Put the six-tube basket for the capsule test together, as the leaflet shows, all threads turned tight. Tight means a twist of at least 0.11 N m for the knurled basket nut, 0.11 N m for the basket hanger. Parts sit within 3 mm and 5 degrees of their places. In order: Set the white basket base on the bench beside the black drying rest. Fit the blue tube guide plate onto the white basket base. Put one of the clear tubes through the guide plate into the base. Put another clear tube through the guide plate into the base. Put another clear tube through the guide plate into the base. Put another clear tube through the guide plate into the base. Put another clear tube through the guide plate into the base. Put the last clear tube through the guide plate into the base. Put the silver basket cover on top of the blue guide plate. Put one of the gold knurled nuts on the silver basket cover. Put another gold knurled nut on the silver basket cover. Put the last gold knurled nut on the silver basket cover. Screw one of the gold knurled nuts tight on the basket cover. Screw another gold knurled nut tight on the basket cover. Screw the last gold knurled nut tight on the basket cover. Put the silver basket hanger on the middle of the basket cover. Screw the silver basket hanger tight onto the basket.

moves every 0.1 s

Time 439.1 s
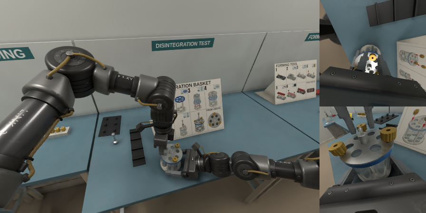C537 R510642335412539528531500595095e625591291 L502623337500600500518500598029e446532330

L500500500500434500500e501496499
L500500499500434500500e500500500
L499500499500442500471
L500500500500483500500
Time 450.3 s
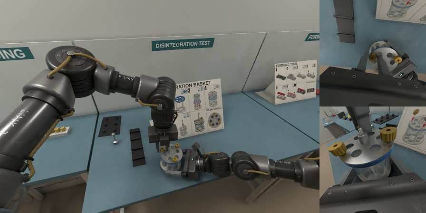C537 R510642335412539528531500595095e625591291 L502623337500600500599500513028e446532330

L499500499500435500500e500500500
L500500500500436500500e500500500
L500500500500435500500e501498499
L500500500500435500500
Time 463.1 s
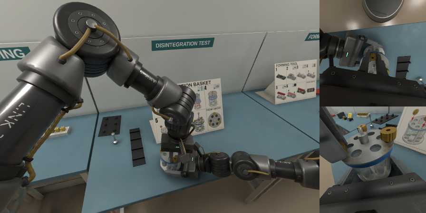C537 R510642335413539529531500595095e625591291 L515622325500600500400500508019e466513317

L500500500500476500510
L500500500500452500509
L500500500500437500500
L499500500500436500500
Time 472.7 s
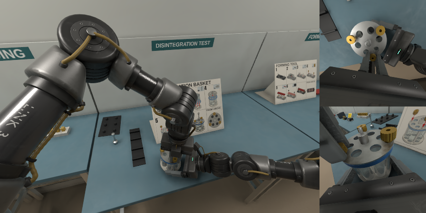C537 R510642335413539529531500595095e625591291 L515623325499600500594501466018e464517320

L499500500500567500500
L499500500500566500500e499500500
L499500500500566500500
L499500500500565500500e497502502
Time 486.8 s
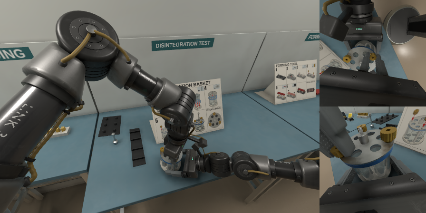C537 R510642335412539528531500595095e625591291 L515623325500600500449500414018e464516320

L499500500500512500500
L499500500500511500500
L500500500
hold
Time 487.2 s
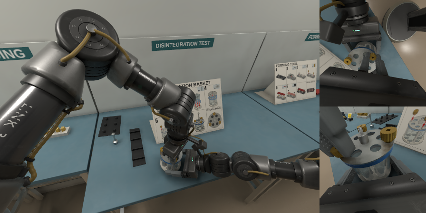C537 R510642335413539529531500595095e625591291 L515623325500600500441500419018e464515319

hold
hold
hold
L500501500
hold
hold
L500501500500501500513
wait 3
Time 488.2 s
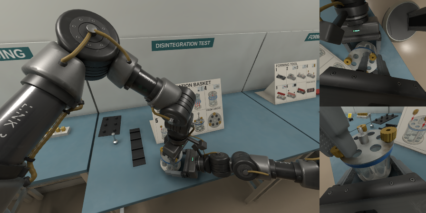C537 R510642335413539529531500595095e625591291 L515623325500600500440500420024e465515319

hold
hold
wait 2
L500497500500477500500
L500494500500454500500
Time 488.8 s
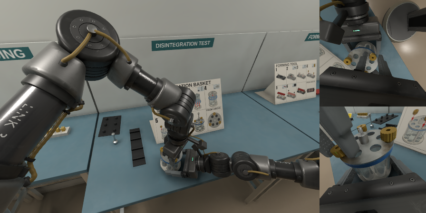C537 R510642335413539529531500595095e625591291 L515624325500600500441500419031e464516319

L500492500500440500500
L499492500500439501500
L500491503500438501500e494505504
L502489507500439500500e495504503
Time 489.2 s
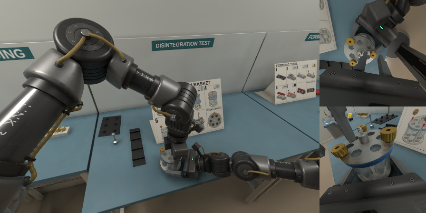C537 R510642335413539529531500595095e625591291 L515620325500600500525500403031e461518322

L503488509500439500500e495504503
L503488510500439500500e496506504
L503491514500438500500e498507504
L504493517500438500500
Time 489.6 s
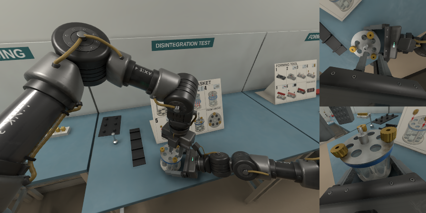C537 R510642335413539529531500595095e625591291 L516616329500600500588500453031e459520323

L505497520500438500500
L505499521500439500500
L505502520500439500500e505515504
L504504517500439501500e507509501
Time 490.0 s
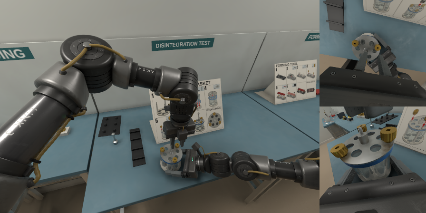C537 R510642335413539529531500595095e625591291 L518615337501600500594500533031e460526325

L503508512500439501500e506509501
L502510508500439500500e505507501
L501511506501438500500e502512503
L501510505500438500500e502509502
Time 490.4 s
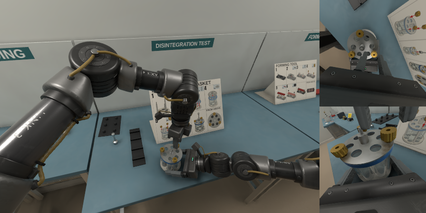C537 R510642335413539529531500595095e625591291 L519618341500600500540500592031e462530326

L501509503500438500500e501509502
L500508501500439500500e501505501
L500508500500439500500e500507502
L499507500500443500500e501504501
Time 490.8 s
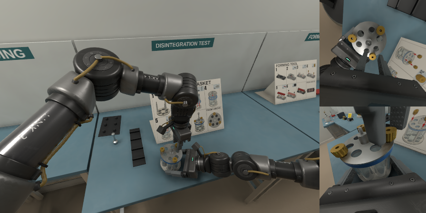C537 R510642335413539529531500595095e625591291 L519621342500600500469500595031e463533326

L500504500500462500500e501501500
L500501500500483500500
hold
hold
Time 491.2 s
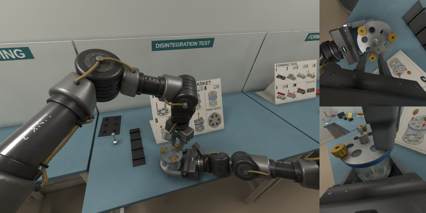C537 R510642335413539529531500595095e625591291 L519623342500600500430500572031e463533326

hold
L499500500500500500497
L499500500500500500469
L500499500
hold
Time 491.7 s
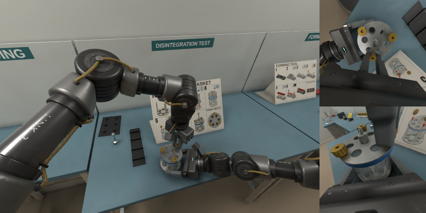C537 R510642335412539528531500595095e625591291 L519623342500600500431500572018e463533326

hold
L500499500500504500500
L500499500500525500500
L500499500500548500500
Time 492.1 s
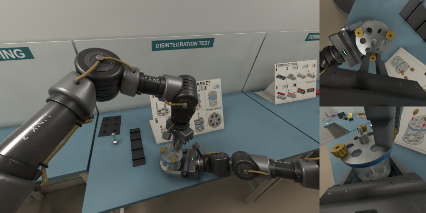C537 R510642335412539528531500595095e625591291 L519623342500600500446500584018e463532326

L500499500500562500500e505485494
L500499500500565500500
L500499500500565500500e507483492
L500499500500566500500
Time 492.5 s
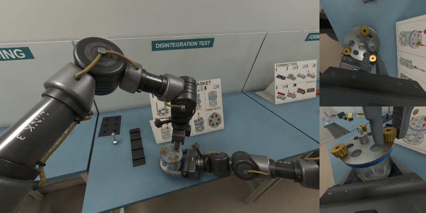C537 R510642335413539529531500595095e625591291 L519623342500600500530500595018e465527324

L500499500500566500500
L500499500500565500500e503491495
L500499500500565500500e500496498
L499499499500565499500e499500501
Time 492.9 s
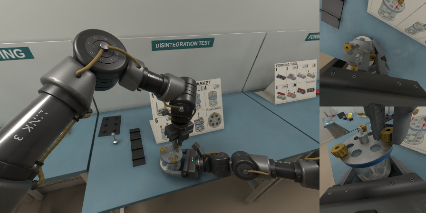C537 R510642335412539529531500595095e625591291 L519623342500600500593500537018e467523322

L499499499500565499500e499498500
L499500499500566500500e500499500
L500500499500566500500e500501500
L499500499500566500500e500500500
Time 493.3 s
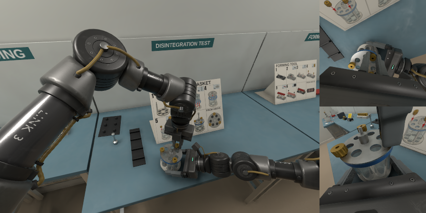C537 R510642335412539529531500595095e624591291 L519623342500600500588500452018e467523322

L499500500499566500500e499500500
L499500499500566500500e499499500
L499500499500566500500e499502501
L499500499500566500500e499501501
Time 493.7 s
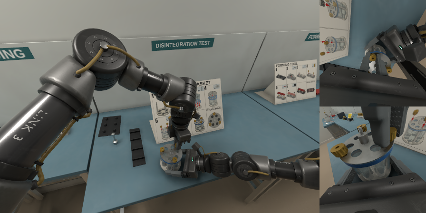C537 R510642335412539529531500595095e624591291 L519623342500600500519500402018e467523322

L499500500499566500500e500500500
L499500500499566500500e500500500
L499500500500566500500e500501500
L499500500500566500500e500500500
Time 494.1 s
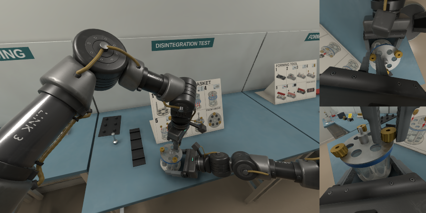C537 R510642335412539529531500595095e624591291 L519623342500600500435500424018e467523322

L499500500500566500500
L499499500500562500500
L499499500500541500500
L499499500500518501500
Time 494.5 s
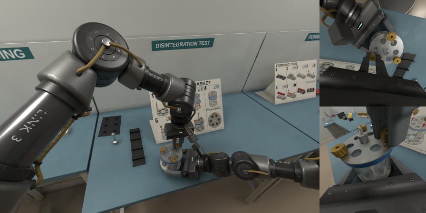C537 R510642335412539529531500595095e624591291 L519623342500600500402500482018e468520320

hold
hold
L499499500500476500510
L499499500500453500500
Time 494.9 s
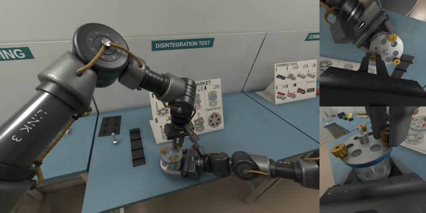C537 R510642335412539529531500595095e624591291 L519623342500600500403500475020e468520320

L499500500500438500500
L500500500500437500500
L500500500500436501500
L500500500500436500500
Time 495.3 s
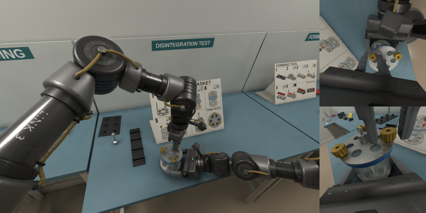C537 R510642335412539529531500595095e625591291 L519623342500600500455500411028e465526323

L500500500500436500500
L500500499500436500500
L500500500500437500500
L500500500500437500500e498509503
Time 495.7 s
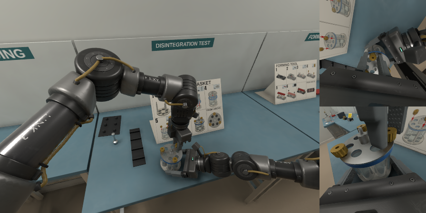C537 R510642335412539529531500595095e625591291 L519623342500600500547500412028e463532326

L500500500500436500500e499503501
L500500500500437500500e501500500
L500500499500436500500e501500500
L500500500500436500500e500500500
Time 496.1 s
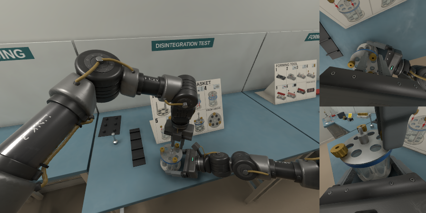C537 R510642335412539529531500595095e625591291 L519623342500600500598500478028e463533327

L500500500500436500500e500500500
L500500500500437500500e500501500
L500500500500436500500e500500500
L500500500500436500500e500501500
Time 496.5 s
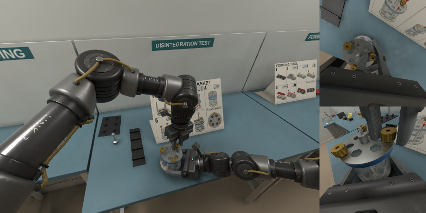C537 R510642335412539529531500595095e625591291 L519623342500600500580499560028e463534327

L499499500500436500500e501499500
L499500499500437500500e501500500
L499500499500437500500e501500500
L500500499499436500500e502499499
